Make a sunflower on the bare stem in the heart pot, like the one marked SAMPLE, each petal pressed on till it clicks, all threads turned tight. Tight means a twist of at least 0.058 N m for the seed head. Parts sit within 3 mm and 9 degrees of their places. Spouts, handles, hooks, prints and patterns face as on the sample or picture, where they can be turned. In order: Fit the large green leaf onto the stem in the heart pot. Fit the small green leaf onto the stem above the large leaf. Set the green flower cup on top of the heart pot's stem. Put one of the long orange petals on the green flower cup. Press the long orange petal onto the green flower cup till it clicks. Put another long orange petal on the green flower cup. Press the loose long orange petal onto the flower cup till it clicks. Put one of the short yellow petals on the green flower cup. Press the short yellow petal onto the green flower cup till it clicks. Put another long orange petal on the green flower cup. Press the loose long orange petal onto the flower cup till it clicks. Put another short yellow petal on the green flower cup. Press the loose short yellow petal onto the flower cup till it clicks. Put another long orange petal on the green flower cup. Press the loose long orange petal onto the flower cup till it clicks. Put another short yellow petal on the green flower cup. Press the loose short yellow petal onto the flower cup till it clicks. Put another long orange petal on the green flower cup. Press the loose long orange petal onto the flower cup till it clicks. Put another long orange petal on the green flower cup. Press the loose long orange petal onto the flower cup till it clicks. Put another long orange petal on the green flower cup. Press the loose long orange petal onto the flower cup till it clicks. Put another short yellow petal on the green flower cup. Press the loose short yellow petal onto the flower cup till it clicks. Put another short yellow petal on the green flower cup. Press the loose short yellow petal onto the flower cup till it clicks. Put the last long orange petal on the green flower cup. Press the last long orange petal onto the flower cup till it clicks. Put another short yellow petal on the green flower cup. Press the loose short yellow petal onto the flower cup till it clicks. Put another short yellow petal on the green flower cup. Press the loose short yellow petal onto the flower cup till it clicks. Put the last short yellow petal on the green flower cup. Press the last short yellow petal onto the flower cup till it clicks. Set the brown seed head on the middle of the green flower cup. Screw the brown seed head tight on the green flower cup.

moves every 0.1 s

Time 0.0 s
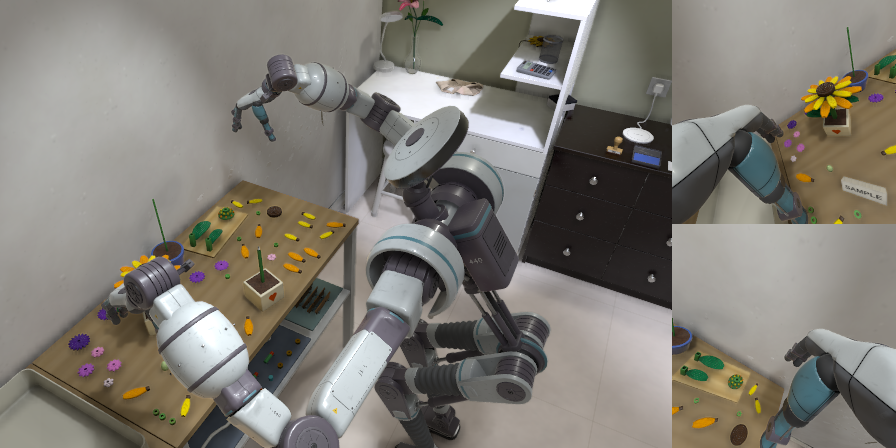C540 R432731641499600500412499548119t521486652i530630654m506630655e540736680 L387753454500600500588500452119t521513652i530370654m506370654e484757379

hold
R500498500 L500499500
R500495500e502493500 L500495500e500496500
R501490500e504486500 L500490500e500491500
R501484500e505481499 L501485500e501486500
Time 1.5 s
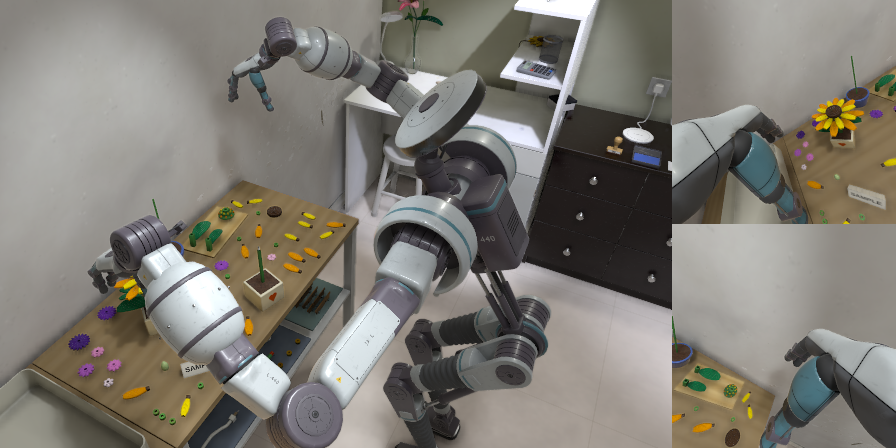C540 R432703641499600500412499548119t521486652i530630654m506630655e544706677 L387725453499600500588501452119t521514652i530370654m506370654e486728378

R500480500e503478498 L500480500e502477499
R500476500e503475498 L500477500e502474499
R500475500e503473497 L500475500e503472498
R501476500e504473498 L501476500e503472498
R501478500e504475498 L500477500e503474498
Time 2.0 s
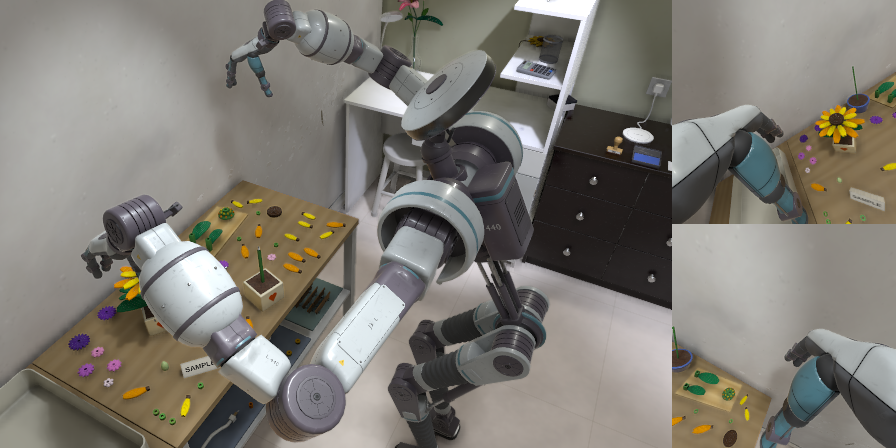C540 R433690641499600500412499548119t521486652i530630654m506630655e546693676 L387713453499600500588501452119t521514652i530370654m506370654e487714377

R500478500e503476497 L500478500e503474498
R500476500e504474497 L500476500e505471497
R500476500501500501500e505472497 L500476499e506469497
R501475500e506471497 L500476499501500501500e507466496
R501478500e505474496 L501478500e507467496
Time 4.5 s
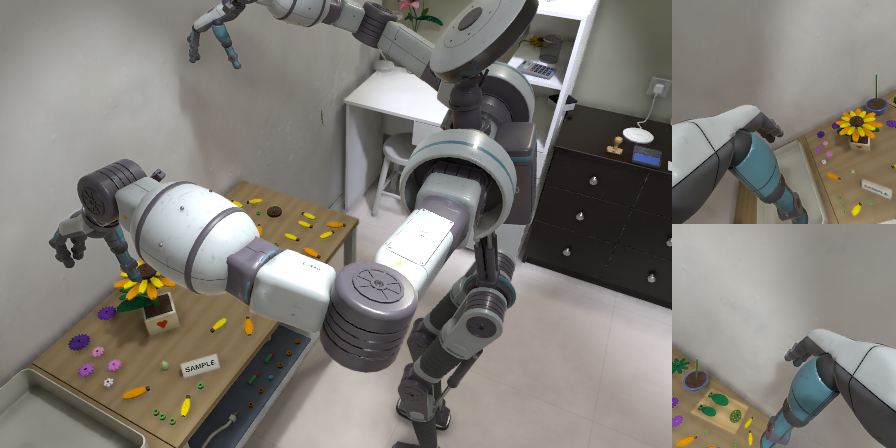C540 R408663623499600499406500535119t521486652i530630654m506630655e530654667 L389685432500600499593500464119t521514652i530370654m506370654e511646368

B517497533
B507499514
hold
hold
hold
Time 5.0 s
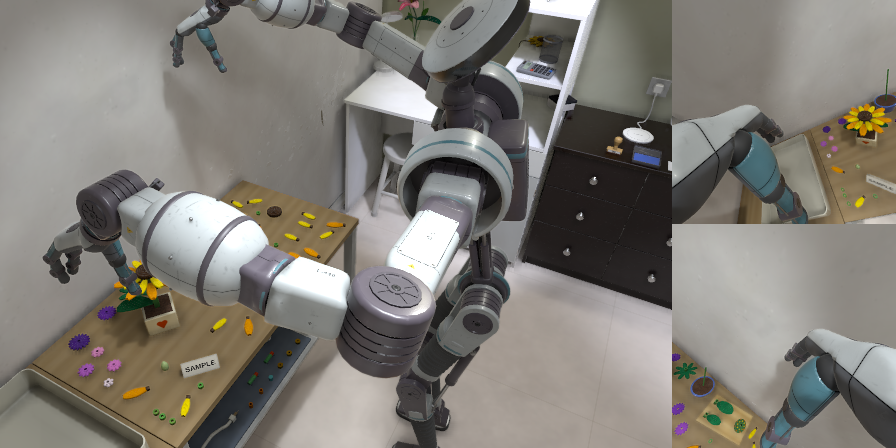C540 R403662618499600500405499531119t521486652i530630654m506630655e518653666 L391684425499600500595500468119t521514652i530370654m506370654e516645366

hold
hold
hold
hold
hold
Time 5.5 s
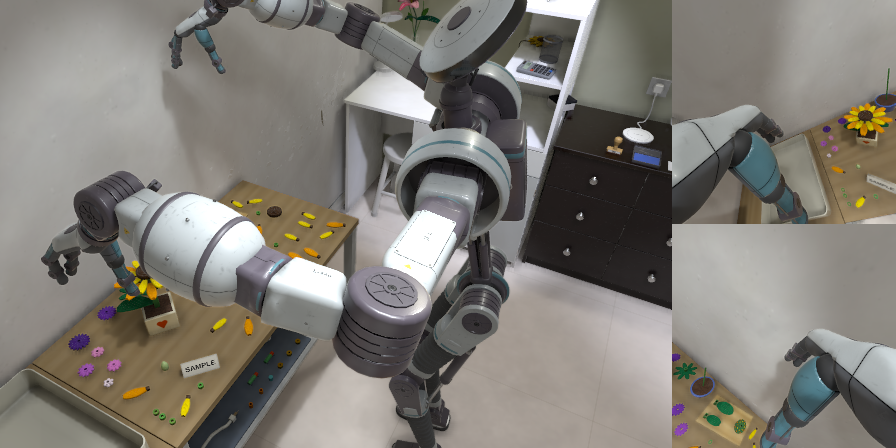C540 R402663618500600500405500531119t521486652i530630654m506630655e518654666 L390685425500600499595500468119t521514652i530370654m506370654e516645366

hold
hold
L499502500
L499507500
L502513500500502499500
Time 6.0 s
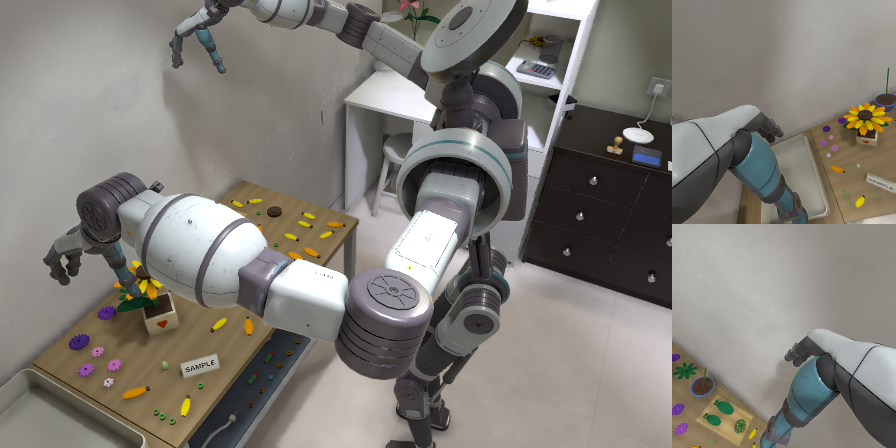C540 R402663618499600500405500531119t521486652i530630654m506630655e518654666 L391686425500600499595500468119t521514652i530370654m506370654e516646366

L505521500500503499500
L507530501500504499500
L507539504500505498500
L508545509500507498500e498533497
L509549514499508499500
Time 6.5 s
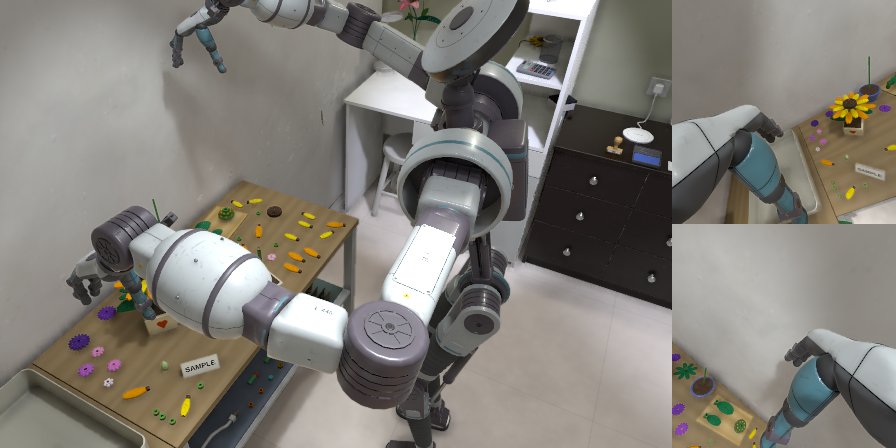C540 R402663617499600500405499531119t521486652i530630654m506630655e518654666 L395705428502600499591497459119t521514652i530370654m506370654e516660364

L510551521500510499500e497544499
L511552527500511499500e495540502
L513549532500511499500e494542504
L513547537501511500500e492547507
L512542540501512500500e491544509
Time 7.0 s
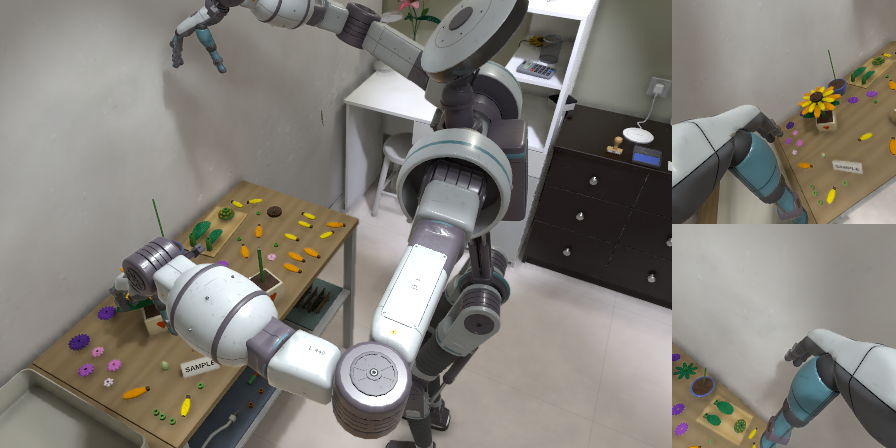C540 R402663618499600500405499531119t521486652i530630654m506630655e518654666 L401731444503600499581497441119t521514652i530370654m506370654e514685365

L511537541501512501500
L510531540501511501500
L510524537501510501500
L509519532501508501500
L507514525501506501500
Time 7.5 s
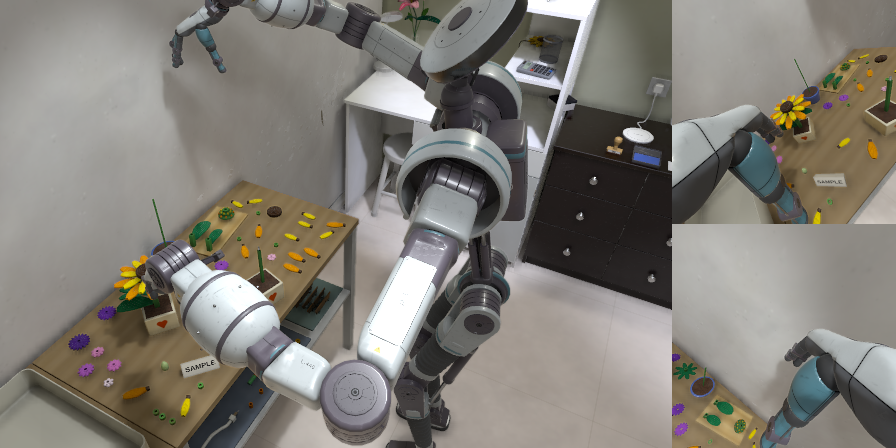C540 R402663618499600500405499531119t521486652i530630654m506630655e518654666 L406745463501600499569499428119t521514652i530370654m506370654e509703371

L505509516501504501500
L502504507
hold
L500500500
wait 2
Lm500501500
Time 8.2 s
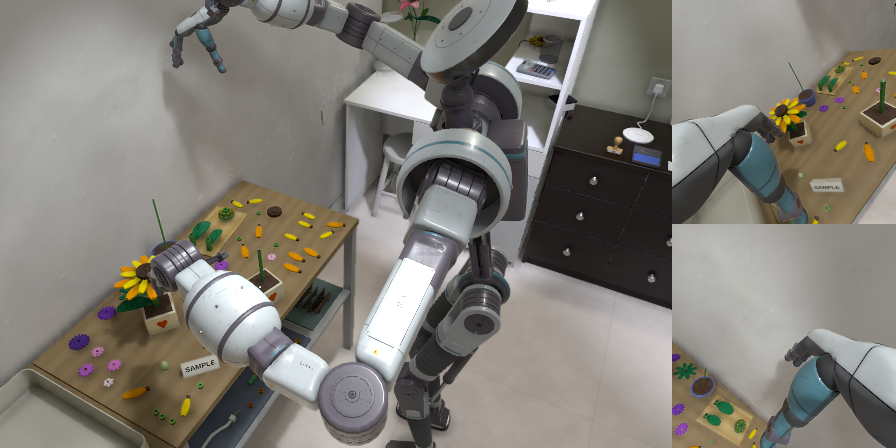C540 R402663618499600500405499531119t521486652i530630654m506630655e518654666 L407747466500600500567500426119t521514652i530370654m506370654e508707373

Li497500500m500518500
Li494500500m500550485
Li493500499m502567457
Li495500499m503553443
Lm503525456
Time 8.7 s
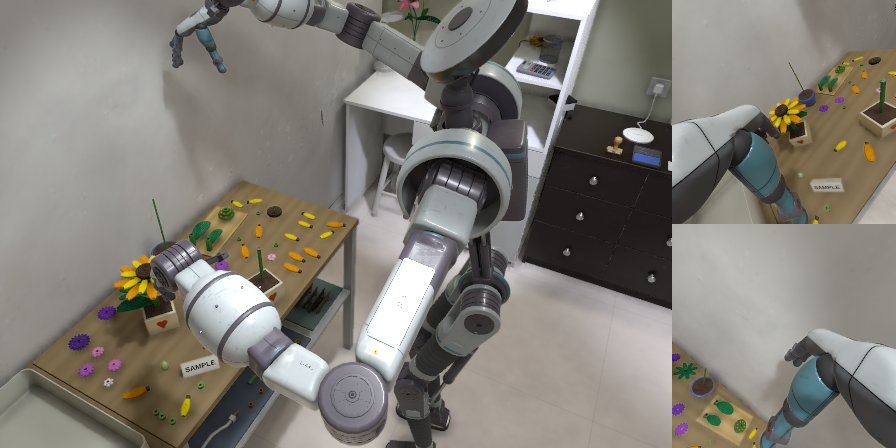C540 R402663618499600500405499531119t521486652i530630654m506630655e518654666 L407747466500600500567500426086t521514652i522371653m508443605e508707373

hold
Lm500501493
hold
Lm500500499
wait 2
L499497504500501500500t500498501i499509502
L498495511499503501500t500495501i499513502
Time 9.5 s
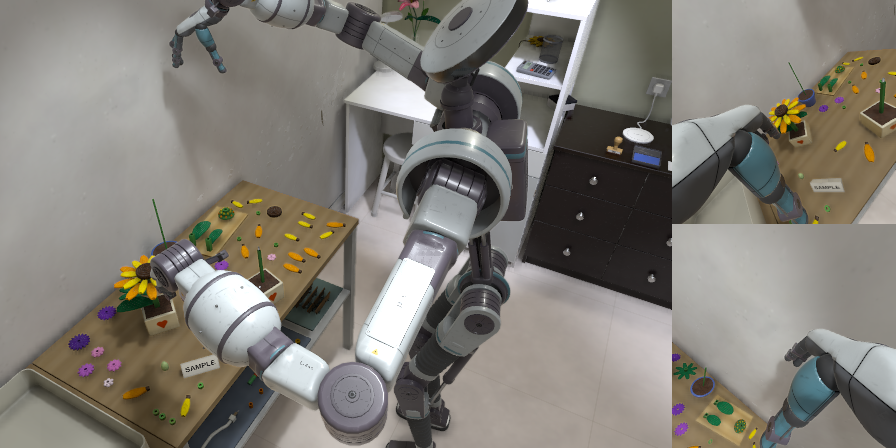C540 R402663618499600500405499531119t521486652i530630654m506630655e518654666 L407747467500600500567500426084t521514652i522373653m509445593e507707373

L495495522499505501500t500492501i500514501
L492496533498507502500t500489501i500512500
L489497545498509503500t500488501i500511500
L487499553498511503500i500510500
L487501556497512503500t500495498i500511500
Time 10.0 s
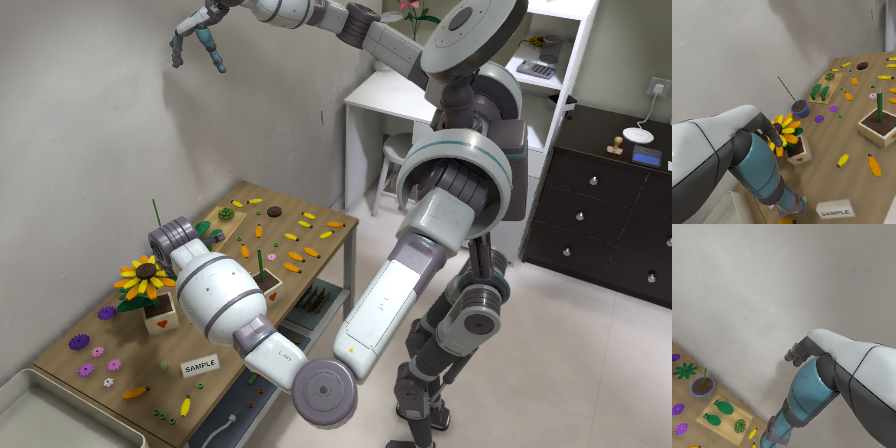C540 R402663618499600500405499531119t521486652i530630654m506630655e518654666 L402745485496600497555500417058t522499654i521394654m509445593e494720387

L487502557497512504500t500494499i500511500
L487504557498512505500t500492500i500511501
L487505556499512505500t500490500i501511500
L488506555499512504500t500489500i501511500
L487507555499512504500t500489500i501506500
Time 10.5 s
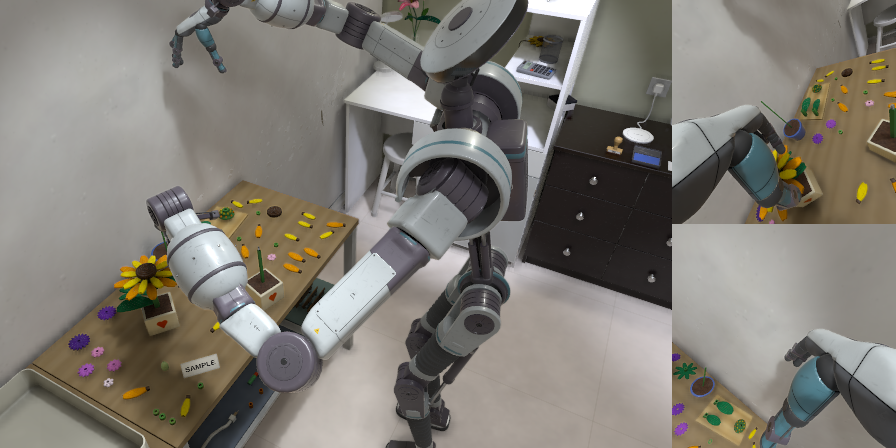C540 R402663618499600500405499531119t521486652i530630654m506630655e518654666 L395747515488599495535500406038t522487653i522411655m509445593e476730412

L487509555499512505500t500489500i501505500
L487511555499512505500t500489500i501505500
L488512554499512505500t500489500i500504500
L488513554500512505500t500489500
L488515553500512505500t500494499i500508498m500500499
